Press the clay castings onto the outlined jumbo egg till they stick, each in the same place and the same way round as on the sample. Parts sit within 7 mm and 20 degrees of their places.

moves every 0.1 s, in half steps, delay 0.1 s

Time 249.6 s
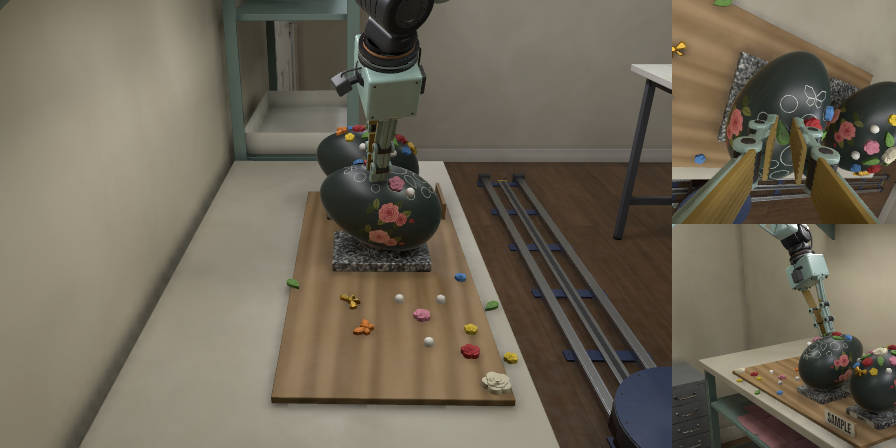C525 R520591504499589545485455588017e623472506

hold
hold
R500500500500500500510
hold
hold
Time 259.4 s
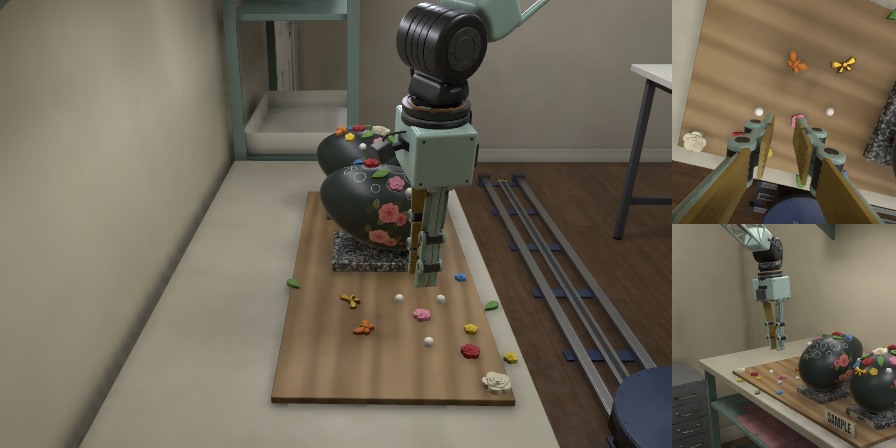C525 R536618444500600505486495599026e627477489

R509558473488500500500
R504544489
R501528498
R499514502
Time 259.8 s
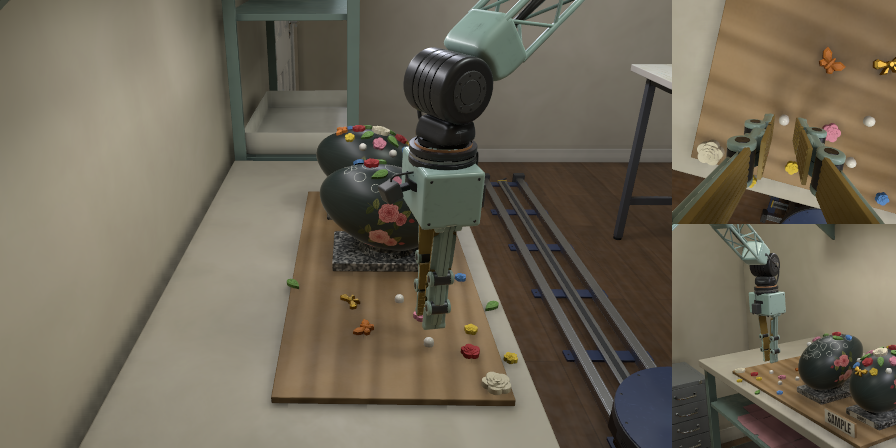C525 R537627440500600501486499599026e625481488

hold
hold
hold
R503518499
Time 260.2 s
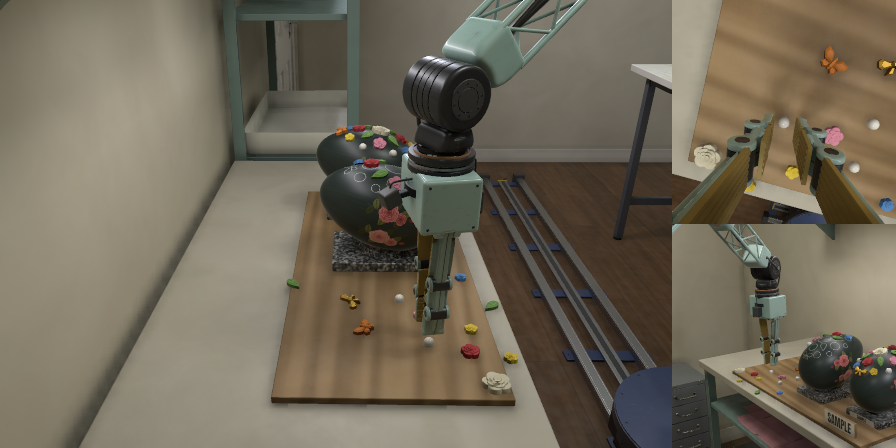C525 R537628440500600500486500599026e625481488

R504534500
R503536502
R501524503
R500514500
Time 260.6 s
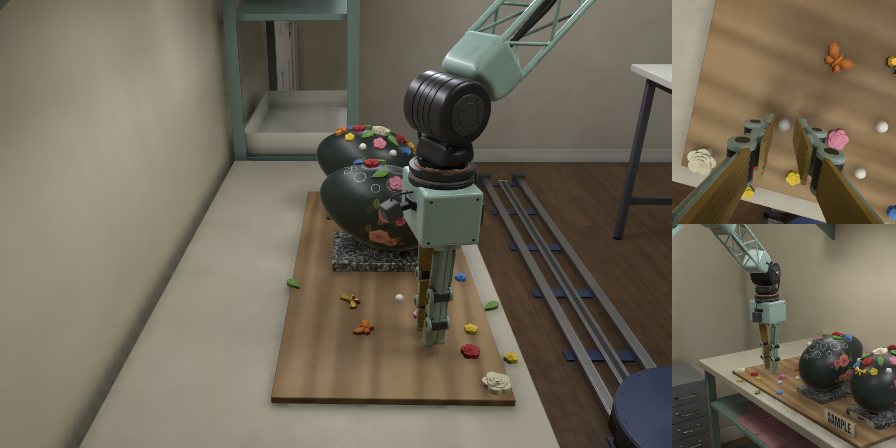C525 R537634440500600500486500599026e624484487

R500510500
R500504500
hold
R500500500500500500484
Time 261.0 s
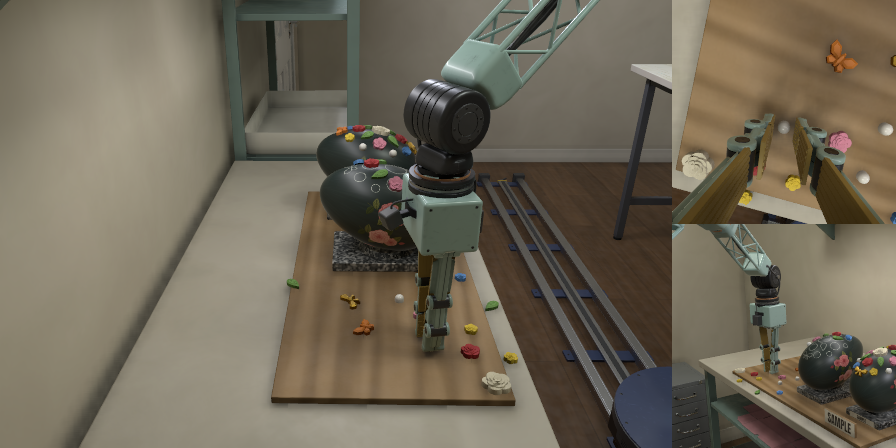C525 R537636440500600500486500599026e623485487

hold
hold
hold
hold
hold
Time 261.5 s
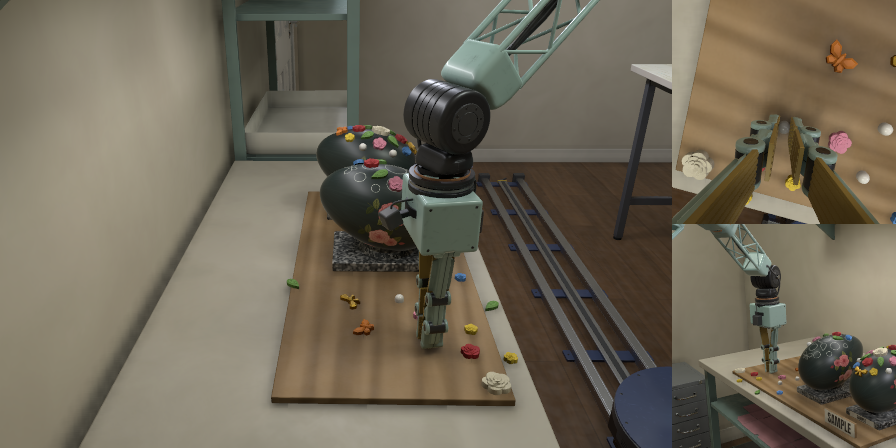C525 R537636440500600500486500599013e623485487

R500498500500500500496
R500484500
R499464502
R497440510505502499500
R491428520511502497500
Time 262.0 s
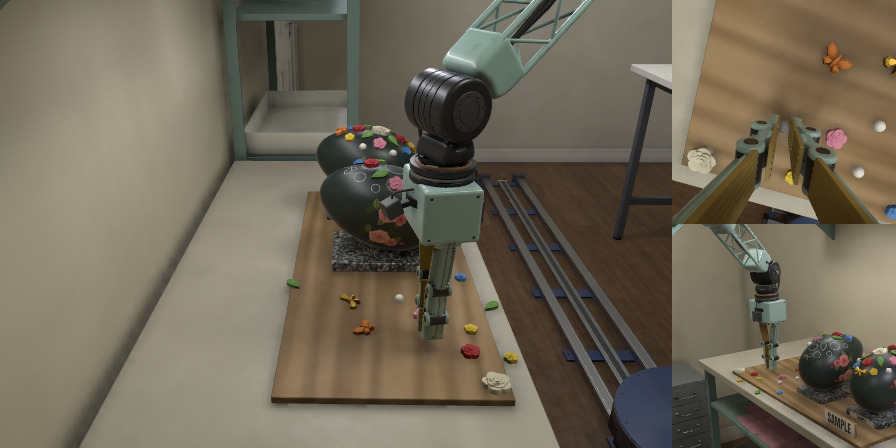C525 R537628441499600501486499599013e625481488

R482426538521504496500
R473428554530506497500
R470434559536508498500
R472442560540508498500
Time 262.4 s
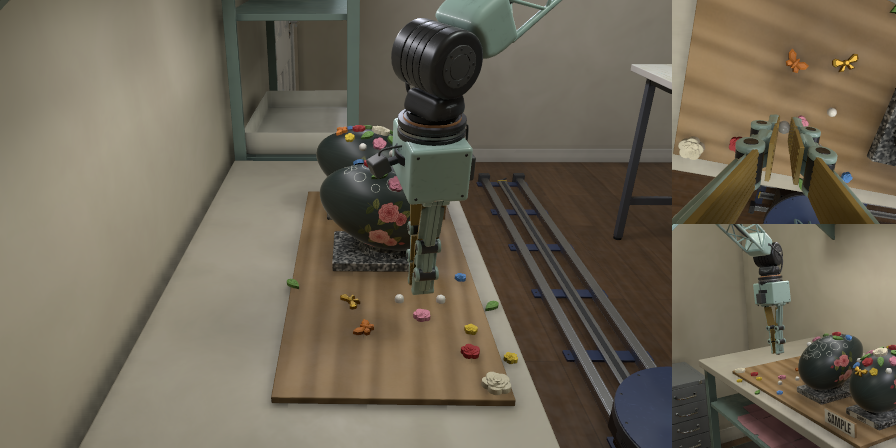C525 R532613451502598518490483598013e625481488

R473450558542506499500
R473456558542506499500
R473458558541506501500
R474460561541506501500
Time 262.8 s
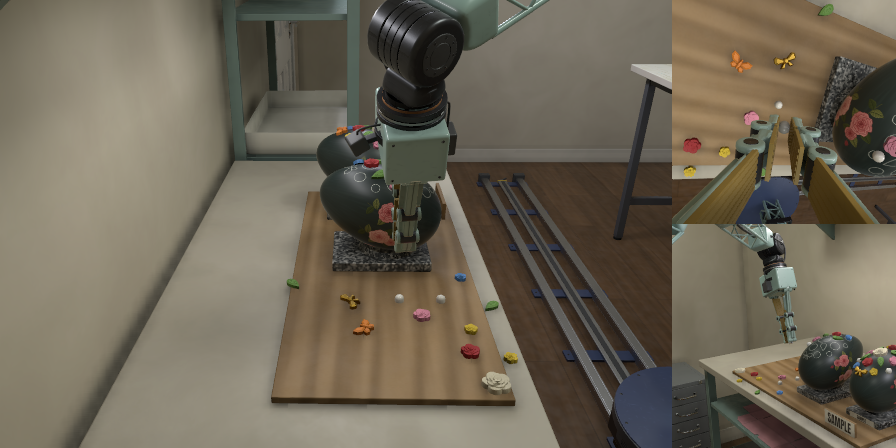C525 R527602464504591542494458591013e621491483

R473460566543506502500
R473462570543506502500
R475466575539504500500
R475474578537504501500
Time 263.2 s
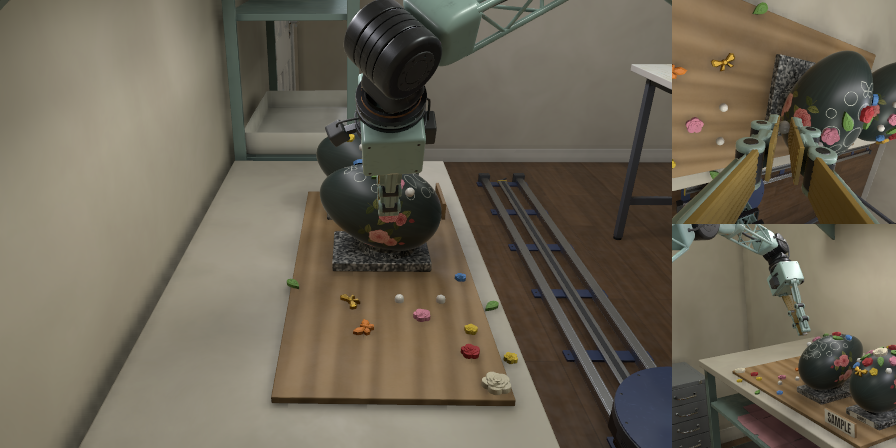C525 R521593478506577564498436577013e616503481

R481488572529504503500
R488504560520502502500
R495514541513500501500
R498516524
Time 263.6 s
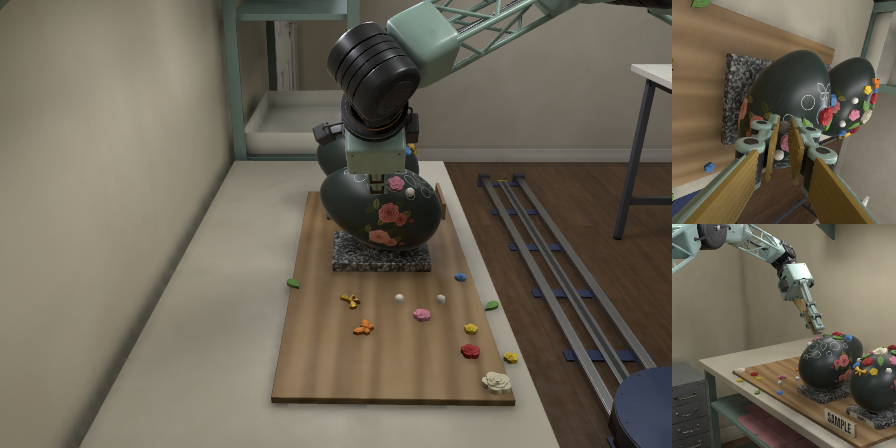C525 R518593491507567574500426567013e613507483

R501508510
hold
R500500500
hold
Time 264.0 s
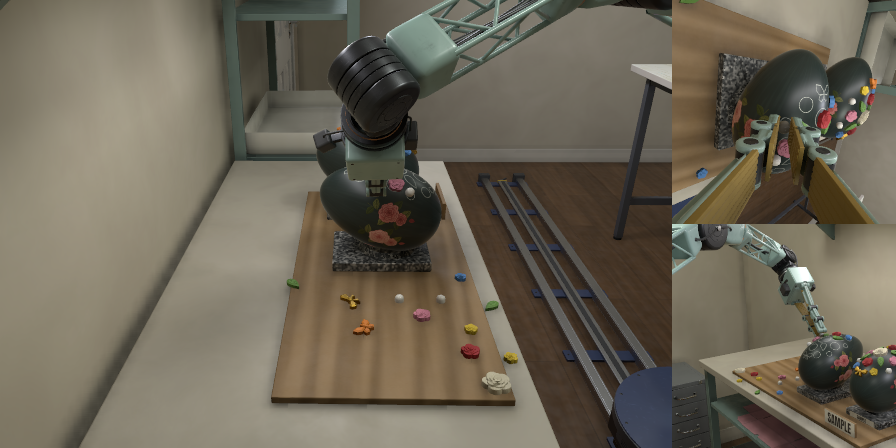C525 R519594492507566575500425566013e613507483

hold
hold
R501506505
R502510513
R502510513
